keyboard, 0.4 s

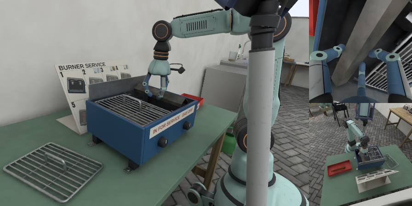R 33 234 709, 0 100 0, -61 1 -79, 52, tips 0 -49 147, 21 17 144, -20 17 144. Base. Camera 1173, 3 36 93, 100 -10 0

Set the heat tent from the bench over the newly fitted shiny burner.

> d1 f29 x15 index 1 -1 0 middle -1 0 0
